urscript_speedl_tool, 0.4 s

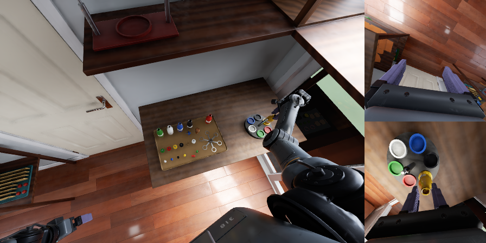R 631 802 410, 0 100 0, 11 0 99, 33. L -447 692 -168, 0 100 0, -85 0 -52, 94. Base. Head -31 66. Camera 944, 0 91 41, 100 0 0

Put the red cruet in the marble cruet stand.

speedl(in_tool([0.156, 0.002, -0.086, -0.01, 0.00, -0.22]), a=5) # right
rq_move(135) # right
speedl(in_tool([0.000, 0.000, 0.000, 0.00, 0.00, 0.00]), a=5) # left
rq_move(0) # left
set_base([0.000, 0.000, 0.000])
set_head([0.00, 0.00])
